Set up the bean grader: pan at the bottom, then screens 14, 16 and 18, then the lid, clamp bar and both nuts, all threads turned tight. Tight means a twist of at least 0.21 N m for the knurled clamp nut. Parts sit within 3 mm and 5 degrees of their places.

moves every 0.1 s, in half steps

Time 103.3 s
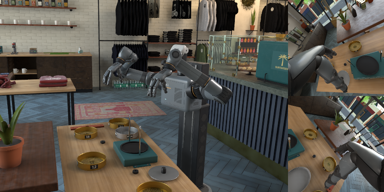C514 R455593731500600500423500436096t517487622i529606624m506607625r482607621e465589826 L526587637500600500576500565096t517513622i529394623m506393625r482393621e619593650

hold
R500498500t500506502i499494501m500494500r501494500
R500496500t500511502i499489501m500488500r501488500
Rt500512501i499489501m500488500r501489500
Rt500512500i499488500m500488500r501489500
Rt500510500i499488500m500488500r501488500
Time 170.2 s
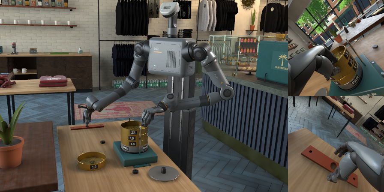C514 R400677762493600497467500594072t517502623i528591624m506591624r483591621e486602784 L509642658466592479579540547002t517463623i524444625m506445624r486442621e633596683

L500496500t500509500i501491499m500492500r499492500
L500492500t500514500i501487500m500486501r499491500
L500486500t500517500i502483500m500483501r499486500
L500478500t500517500i502483500m500482500r499484500
L500464500i501488500m500487500
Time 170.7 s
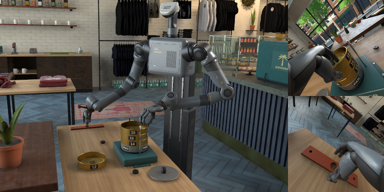C514 R400677762493600497467500594072t517502623i528591624m506591624r483591621e486602784 L509640658466592479579540547035t517479624i526427625m506428625r485428621e634595682

L500448497r499493500
L502436485502496496500
L509436468503490492500
L518458442506482489500t500501500
L525488420509478486500
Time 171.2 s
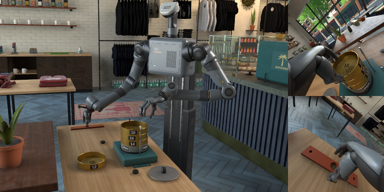C514 R400677763493600497467500594072t517502623i528591624m506591624r483591621e486602784 L512625651472594480577535553053t517488623i527418625m506418625r484418621e634594675

L529518411509476486500
L532538411509476486500e497492476
L534554417509480489500e500492479
L532562421508482491500e498494486
L531570426506482492500e494500490
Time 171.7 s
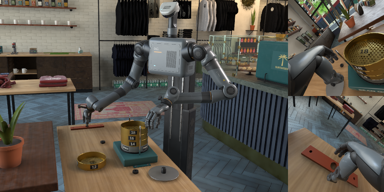C514 R400677762493600497467500594072t517502623i528591624m506591624r483591621e486601783 L521636629486598485568521570054t517489623i527418625m506418625r484418621e633592669

L529570427508484493500
L529572427508484493500
L528570425508484493500
L525568422509484492500
L524564421509482492500
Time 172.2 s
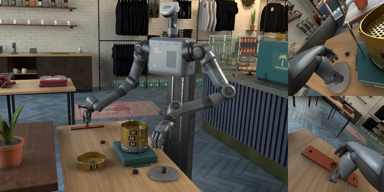C514 R400677762493600497467500594072t517502623i528591624m506591624r483591621e486601783 L529656609494599491557511581054t517489623i527418625m506418625r484418621e628593665

L519558425509482495500
L517550432509484495500
L514540443506488495500
L510530454505490496500
L508522469503492497500
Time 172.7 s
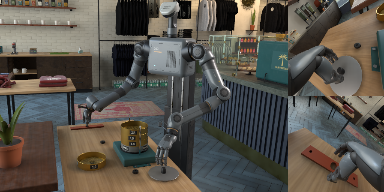C514 R400677762493600498467500594072t517502623i528591624m506591624r483591621e486601783 L533668592499600499546501589054t517489623i527418625m506418625r484418621e619595659

L504514480503496497500
L502506490502498499500
hold
hold
hold
L501508504t500494500i500505500m500505500r500505500
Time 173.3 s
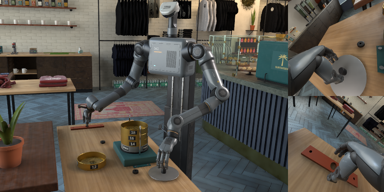C514 R400677762493600497467500594072t517502623i528591624m506591624r483591621e486601783 L534670590500600500544500590054t517489623i527418625m506418625r484418621e617595658

L500516506e498502501
L501522507i500505500m500505500r500505500e494504502
L501524504499500498500t500496500i500505500m500505500r500505500e491506505
L501526504t500496500i500505500m500505500r500505500e490508506
L500522503i500505500m500505500r500505500e490506504
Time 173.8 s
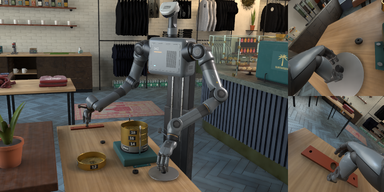C514 R400677762493600497467500594072t517502623i528591624m506591624r483591621e486601783 L534675591501600500544500590040t517482624i526426625m506425625r485425621e616597659

L500516500t500496500i500505500m500505500r500505500
L499510498t500496500i500505500m500505500r500505500
L500506500t500496500i499505500m500505500r500505500
L500504500t500496500i499505500m500505500r500505500
Lt500496500i499506500m500505500r500505500
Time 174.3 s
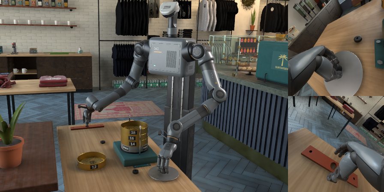C514 R400677762493600497467500594072t517502623i528591624m506591624r483591621e486601783 L534679591501600500544500590025t517476624i525434625m506434625r486434621e614597659

Lt500496500i499506500m500505500r500505500
Lt500496500i499506500m500501500r500505500
Lt500493499i500504499m500502499r501506500
Lt502479494i499511496m500506497
Lt503473490i499514494m500508496
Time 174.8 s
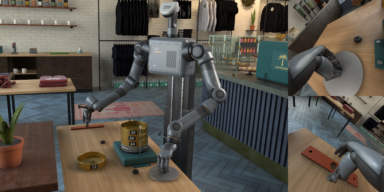C514 R400677762493600497467500594072t517502623i528591624m506591624r483591621e486601783 L534679591501600500544500590018t517473624i525439625m506437625r486442621e614597659

L500498500t503475491
L500494500t503474491i499516494m500511496r500502500
L500488500t503475491
L500480500
L500466500
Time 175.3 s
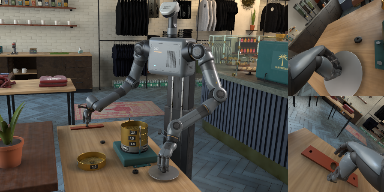C514 R400677762493600498467500594072t517502623i528591624m506591624r483591621e486601783 L534678591501600500544500590017t516471623i525439625m506436625r487444621e615597659

L498450501
L498436501t504472489i499518493m500512495
L494422502500502500500t505468487i498520492m500513495
L488410505500506500500t505465485i498522491m500515494
L482400510500510500500e525470470
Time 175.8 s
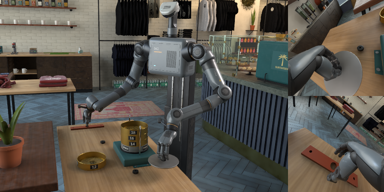C514 R400677762493600498467500594072t517502623i528591624m506591624r483591621e485601783 L533659592501600499546500589016t516471623i525439625m506436625r487445621e621593657

L476396515500512500500
L470398521502516499500
L465400530502518499500
L462402539500518500500
L463410549500516500500
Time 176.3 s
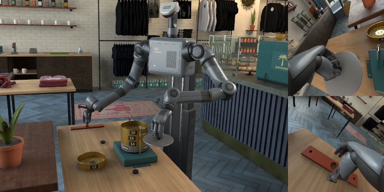C514 R400677762493600498467500594072t517502623i528591624m506591624r483591621e486602783 L524632599501600499558500581016t515471623i525440625m506436625r487445621e624586649

L462414554500516500500
L462422565501516502500e483488478
L460428572503516500500t508465485
L456440578502516499500
L452454585500518500500
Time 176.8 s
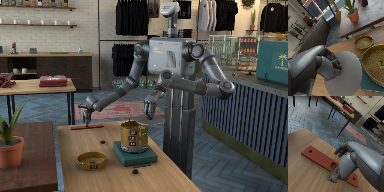C514 R400677762493600498467500594072t517502623i528591624m506591624r483591621e486601783 L514612617500600500570500572016t516471623i525439625m506436625r487445621e619584644

L449470587500518500500
L446486590500518500500
L444508588501518502500
L446528584503516500500
L457548569503512500500
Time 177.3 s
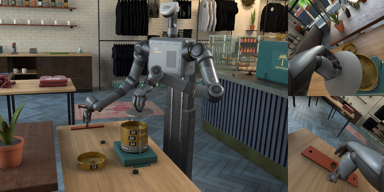C514 R400677762493600498467500594072t517502623i528591624m506591624r483591621e486601783 L499611640500600500580500560016t517471623i525439625m506436625r487445621e605590644

L468562549500510500500e482516516
L482564529e498510513
L493554514501502502500
L500540506501502502500
L501526502
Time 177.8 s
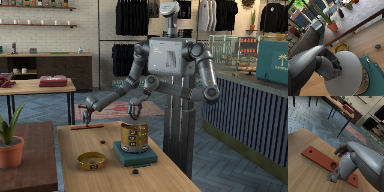C514 R400677762493600498467500594072t517502623i528591624m506591624r483591621e485601783 L494626648500600500583500555016t517471623i525439625m506436625r487445621e603593648

L500512500
hold
L500498500
hold
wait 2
L500500500497500500500
